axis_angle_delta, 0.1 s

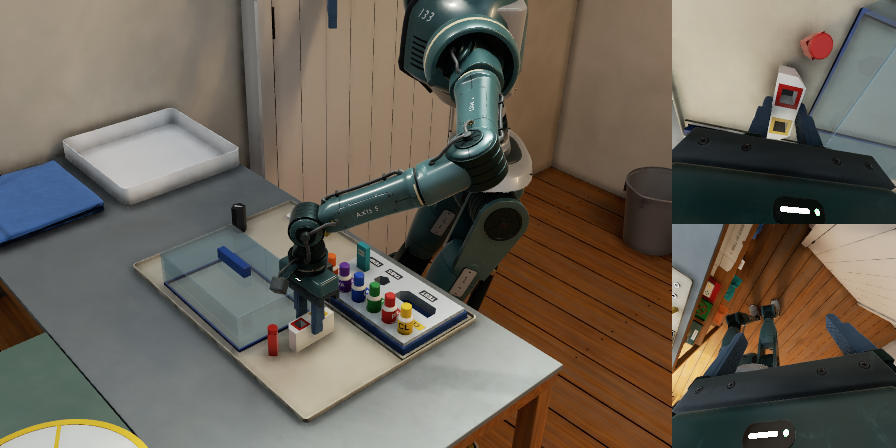R 306 -294 350, 0 0 -100, 0 -100 0, 110. L 366 528 44, 0 -1 -100, 66 -75 0, 31. Base. Camera 353 1710 985, -2 -85 -53, -100 3 0

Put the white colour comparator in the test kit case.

left position: -0.5 -0.2 2.8; rotation: 0.01 -0.04 -1.00 6.5; gripper: 2.5
base: 0.0 0.0 0.0
